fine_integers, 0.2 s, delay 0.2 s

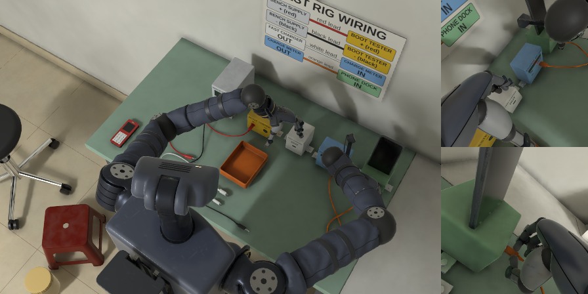R 601 -283 32, 6 -11 -99, 16 -98 12, 1, tips 18 35 106, 18 58 108, 6 45 63, -10 42 56, -22 42 51. L 559 12 158, -22 -17 -96, -85 51 11, 96, tips 15 12 123, 21 -106 124, 4 -106 125, -13 -107 122, -28 -104 102. Base. Camera -230 -374 1569, 39 32 -86, 59 -81 -3
60075,-28290,3245,30114,2474,841,126,1779,3508,10648,1828,5811,10805,639,4459,6346,-987,4227,5613,-2193,4193,5081,55942,1164,15771,14251,-24778,498,9600,1502,1201,12308,2111,-10566,12423,400,-10620,12530,-1256,-10690,12154,-2815,-10437,10222,0,0,0

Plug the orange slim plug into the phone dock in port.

60255,-28285,3232,30112,2469,883,0,2064,5536,9334,2302,3848,9417,638,4461,6338,-1000,4172,5670,-2155,4184,5099,55920,1163,15776,14248,-24775,501,9600,1501,1196,12309,2111,-10565,12424,400,-10618,12530,-1256,-10691,12154,-2816,-10436,10223,-6,0,1
